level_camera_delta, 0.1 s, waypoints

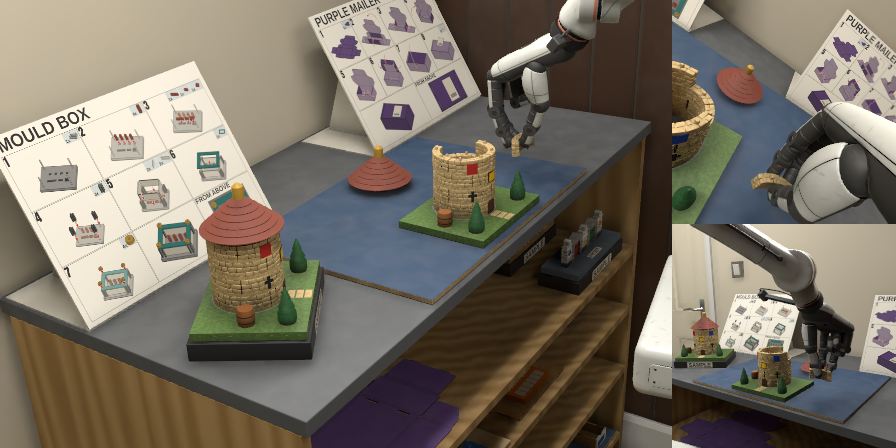R 283 615 1613, 0 100 0, -76 0 65, 5, tips 21 52 176, 34 77 178, 8 79 178, -14 59 81, -31 59 74. Base. Camera 708, -3 43 90, 100 6 0

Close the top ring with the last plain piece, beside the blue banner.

R492493494500497500495t501512496i499494498m500496498r500500500l500500499 B500500500
